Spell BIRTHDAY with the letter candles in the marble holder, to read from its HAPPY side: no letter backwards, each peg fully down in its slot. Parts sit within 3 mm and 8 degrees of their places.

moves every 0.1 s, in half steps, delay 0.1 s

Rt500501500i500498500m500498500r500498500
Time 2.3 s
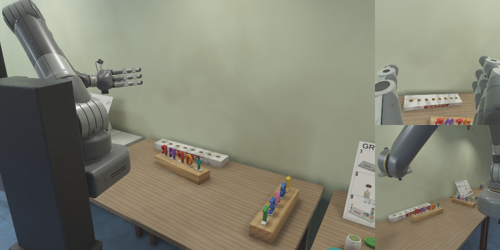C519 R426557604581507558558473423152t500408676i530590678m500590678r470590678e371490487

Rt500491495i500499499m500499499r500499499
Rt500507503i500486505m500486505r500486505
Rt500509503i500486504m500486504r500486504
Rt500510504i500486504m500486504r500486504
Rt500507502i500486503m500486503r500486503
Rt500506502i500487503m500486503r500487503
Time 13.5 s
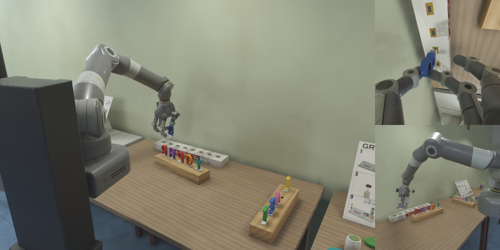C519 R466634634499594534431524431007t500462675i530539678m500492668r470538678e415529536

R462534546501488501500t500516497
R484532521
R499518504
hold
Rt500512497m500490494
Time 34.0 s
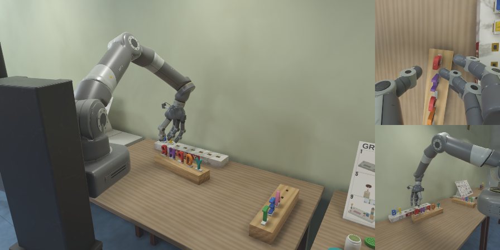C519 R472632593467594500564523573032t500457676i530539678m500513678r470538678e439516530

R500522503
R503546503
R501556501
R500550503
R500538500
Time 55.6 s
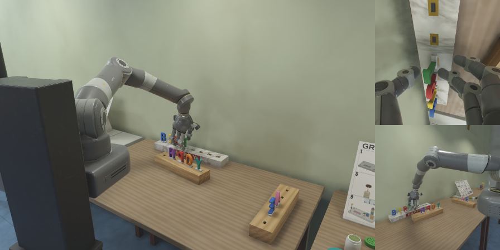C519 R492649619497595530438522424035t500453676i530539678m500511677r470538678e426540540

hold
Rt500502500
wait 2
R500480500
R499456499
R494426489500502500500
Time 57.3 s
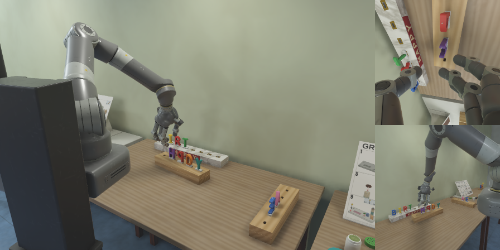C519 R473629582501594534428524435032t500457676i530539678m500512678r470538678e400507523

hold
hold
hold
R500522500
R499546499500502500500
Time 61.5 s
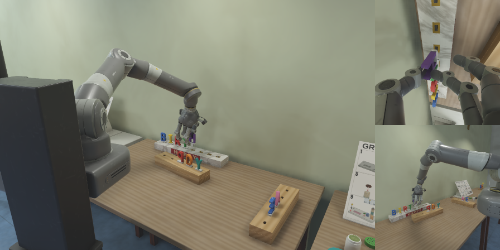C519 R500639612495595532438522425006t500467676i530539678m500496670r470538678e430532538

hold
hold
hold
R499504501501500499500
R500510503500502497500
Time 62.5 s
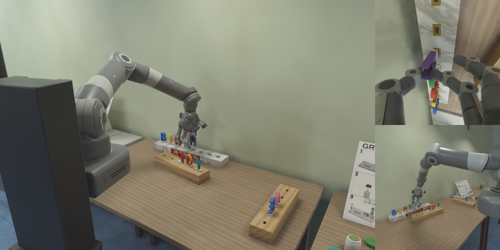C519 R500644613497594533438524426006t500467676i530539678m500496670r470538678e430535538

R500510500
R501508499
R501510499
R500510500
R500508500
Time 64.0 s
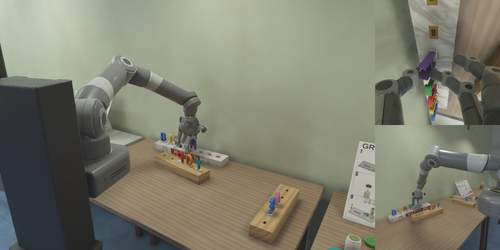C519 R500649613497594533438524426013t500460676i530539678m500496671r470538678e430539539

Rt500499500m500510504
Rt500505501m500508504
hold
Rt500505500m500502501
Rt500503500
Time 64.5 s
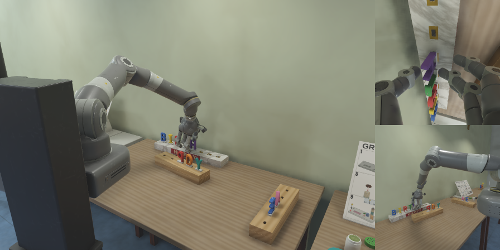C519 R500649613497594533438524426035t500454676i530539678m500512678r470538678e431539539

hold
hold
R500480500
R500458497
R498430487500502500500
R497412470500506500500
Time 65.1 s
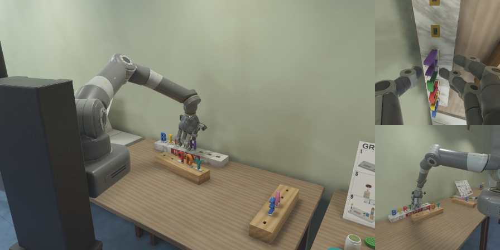C519 R500645612497594533438524426032t500457676i530539678m500512678r470538678e430536539

R494418441499506499500
R489436413499506499500e453430472
R487462395497508500500
R486482386497508500500
R489496383497508500500
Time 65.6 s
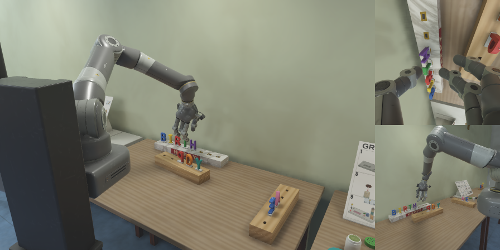C519 R498626594500594533433525430032t500457676i530539678m500512678r470538678e419516531

R489504383497508500500
R486514389497508500500e482472481
R488520402497506500500e485484490
R493526432497504500500
R498528463
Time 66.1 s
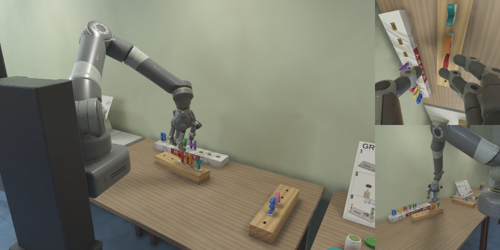C519 R495628564503594533429525435032t500457676i530539678m500512678r470538678e413506525

R500520484
R500506494497500500500
hold
hold
R499524499
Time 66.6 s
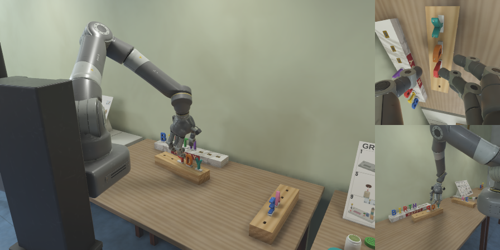C519 R494632559503595532428524435032t500457676i530539678m500512678r470538678e414507525

R498546496
R500554497
R500550497
R500538500
R500526500
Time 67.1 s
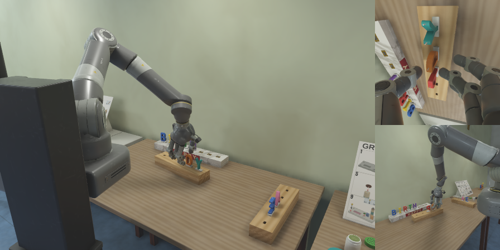C519 R494642558503595531428524435032t500457676i530539678m500512678r470538678e417513529

R500514500
R500504500
hold
hold
Rt500510500m500488495
hold
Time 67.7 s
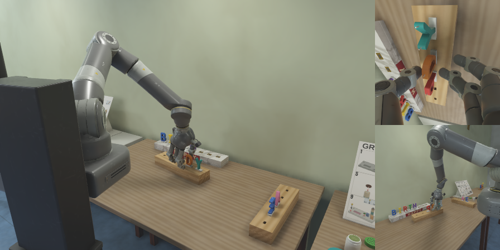C519 R494646558503595531428524435032t500457676i530539678m500512678r470538678e418515531

Rm500488494
Rm500488494
Rm500489493
Rt500502500m500489493
Rt500504499m500489493
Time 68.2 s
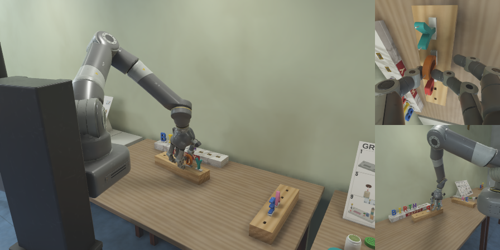C519 R494646558503595531428524435008t500465676i530539678m500496671r470538678e418515531

Rt500506499m500489493
Rt500509498
Rt500511498m500489493
Rt500514497
hold
R500498500
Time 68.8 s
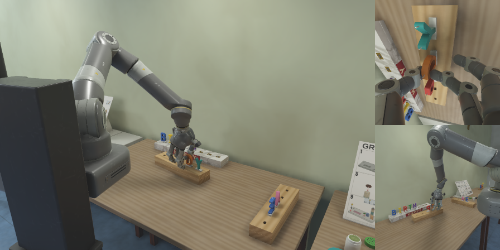C519 R494646558503595531428524435006t500466676i530539678m500495669r470538678e418515531

R500488500
R500476500t500502499e491488492
R500468500e490484491
R502464504t500503498e492480488
R512458532500498500500t500507498e499486492
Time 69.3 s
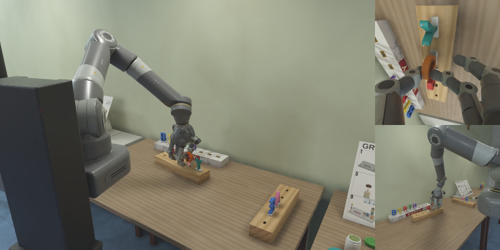C519 R494642558503595531428524435007t500464676i530539678m500494669r470538678e416513529

R524458567499494501500t500511497e508498499
R535470596499490501500t500514497e525518511
R542486612500488500500e537538522
R545498618500488500500e546550527
R544506616503488500500t500503500e554558527
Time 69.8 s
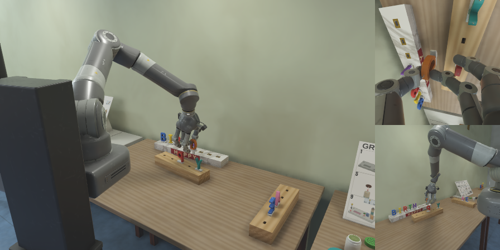C519 R501633578500595531432523430006t500465676i530539678m500494669r470538678e421515531

R540520608503490500500t500504500
R534532591503492500500t500506500
R520538558t500510499
R507536525503498500500t500513498
R500520506t500515496
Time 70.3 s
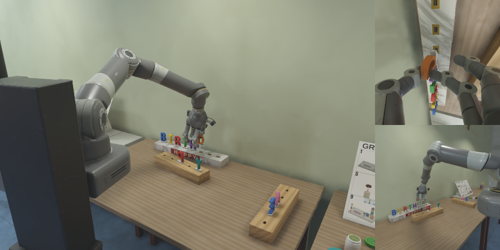C519 R511639604497595530438522424006t500464677i530539678m500494669r470538678e435532537

hold
hold
hold
R500500500501500499500
R500504500501502496500
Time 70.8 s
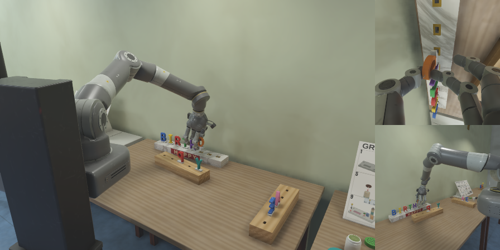C519 R511642604497595531439523424006t500466676i530539678m500495670r470538678e436534537

R500508500500502494500
R499508499498502496500
R500508500
R500510500
R500510500
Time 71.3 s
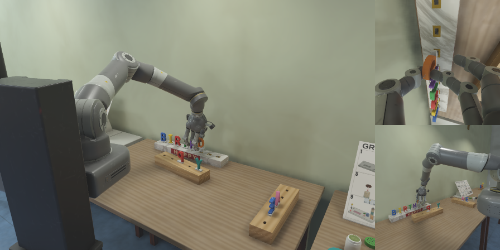C519 R511643604501595531438525425006t500466676i530539678m500495670r470538678e434535538

R500510500
R500510500
R500510500
R500508500
R500508500
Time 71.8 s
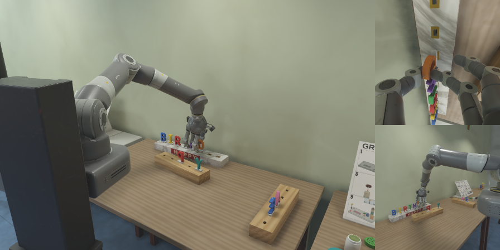C519 R511646604501595531438525425006t500466676i530539678m500495670r470538678e434537538

R500510500
R500510500
R500508500
R499506499
hold
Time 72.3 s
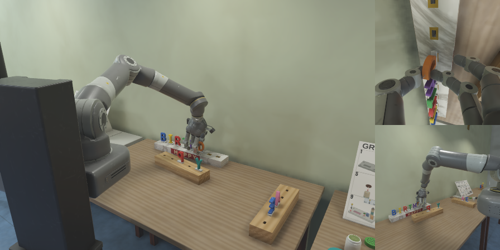C519 R511649604501595531438525425006t500466676i530539678m500495670r470538678e435538539

hold
hold
Rt500485499m500512506
Rt500485500
Rt500484500
Rt500492500m500511505
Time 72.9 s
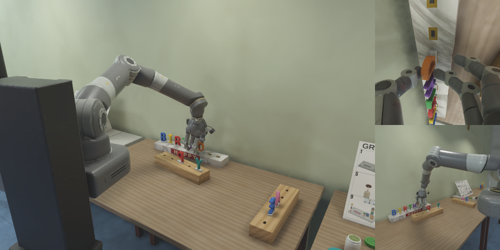C519 R511649604501595531438525425025t500456676i530539678m500504674r470538678e434538539

Rt500501500
Rt500505500
hold
hold
hold
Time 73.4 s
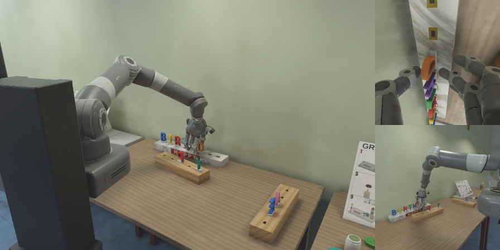C519 R511649604501595531438525425033t500456676i530539678m500512678r470538678e434538539

hold
R500478500
R503454497
R509426484500510500500
R518410465500520500500
R530418436500526500500
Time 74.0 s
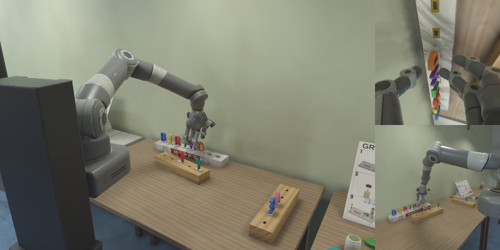C519 R512637602503595531435525429033t500456676i530539678m500512678r470538678e433532537

R543442410500530500500e488448481
R552466396501532501500e498462485
R556482392500536500500
R557494390499538501500
R556498392499540501500
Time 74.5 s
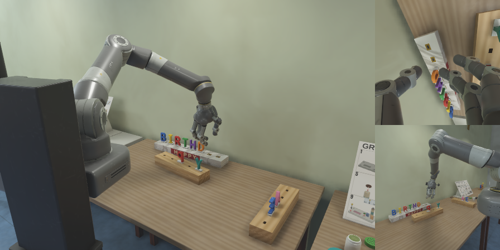C519 R525625576512595530416526452033t500456676i530539678m500512678r470538678e430518532

R557500390500542500500
R556500392500542500500
R556500392499542499500e524502497
R557502390499544499500e525506498
R559502392500544500500e534506495
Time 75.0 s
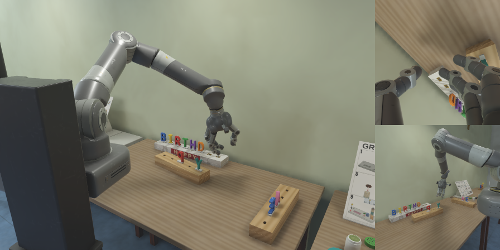C519 R541625545523594524404526489033t500456676i530539678m500512678r470538678e437515529

R559500394500544500500
R560500393499542499500
R557500393499540499500
R557500393500540500500
R560500393500538500500
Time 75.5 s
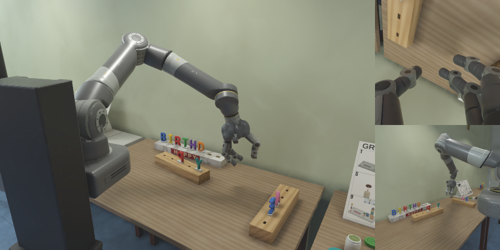C519 R557626515530594513408526528033t500456676i530539678m500512678r470538678e449516527

R560502393499536499500e560522486
R559506394499534499500e561526485
R556512400499528499500e567526479
R553518408499524499500e564526476
R537524434500518497500e547526483
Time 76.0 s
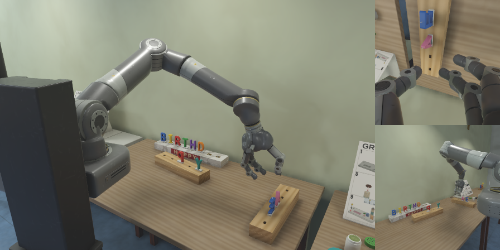C519 R574628486533594503421526555033t500456676i530539678m500512678r470538678e467522522

R519526463501510499500
R506516487500504500500
R501504496499502499500
hold
hold
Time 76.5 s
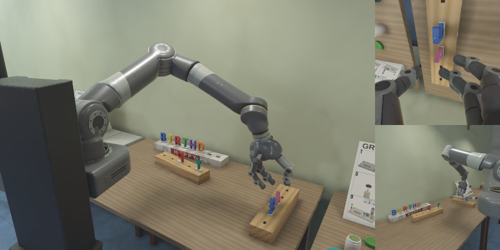C519 R578632479534594500425526561033t500456676i530539678m500512678r470538678e474526519

R499522501
R499544501
R499554501
R499550501
R499540501
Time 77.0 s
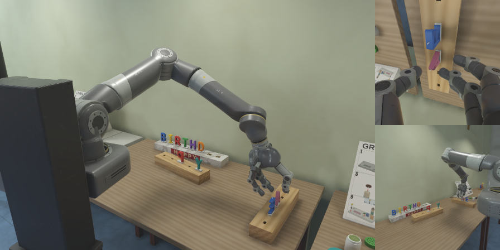C519 R578641479534594500425526561033t500456676i530539678m500512678r470538678e476530520

R500526500
R500514500
hold
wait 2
Rt500511499m500488494
hold
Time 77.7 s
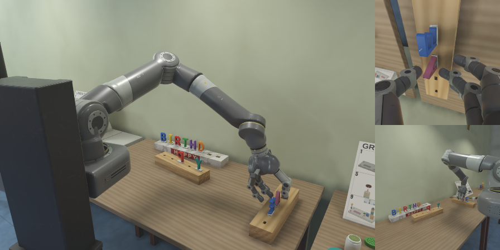C519 R577646479534594500425527561033t500456676i530539678m500512678r470538678e478533520

Rm500488494
Rm500488494
Rt500502500m500489493
Rt500502500m500489493
Rt500504501m500489493
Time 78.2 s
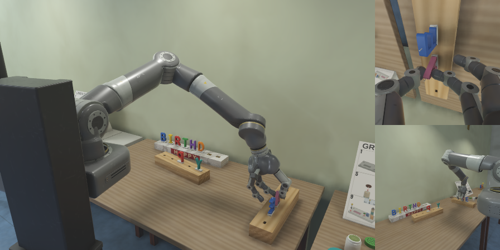C519 R577646479534594500425527561008t500466676i530539678m500497670r470538678e478533520

Rt500506500m500489493
Rt500509499
Rt500512498m500490493
Rt500514497
hold
